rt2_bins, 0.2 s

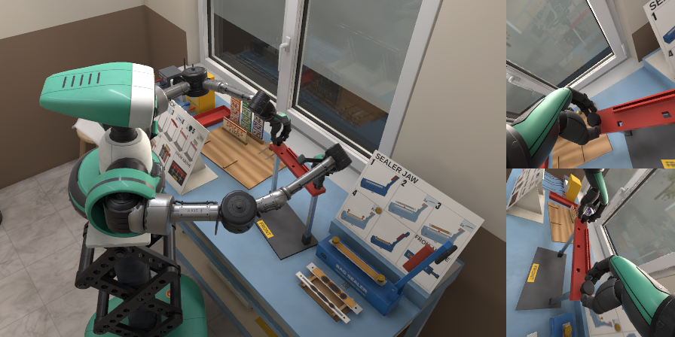R 618 -31 323, 0 0 -100, 10 99 0, 26, tips 15 26 124, 24 67 126, 6 66 126, -10 40 66, -22 39 60. L 536 206 322, 0 0 -100, -81 -59 1, 26, tips 15 -25 125, 24 -66 126, 6 -66 126, -10 -40 66, -21 -39 60. Base. Camera 202 -1042 1317, 14 73 -66, 99 -15 4

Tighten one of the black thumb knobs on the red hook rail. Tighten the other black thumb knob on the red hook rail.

0 128 128 128 128 128 106 230 128 126 128 128 125 128 128 128 128 128 128 128 128 128 128 128 129 128 128 128 104 231 128 129 129 128 127 129 128 132 128 128 128 128 128 128 128 128 128 128
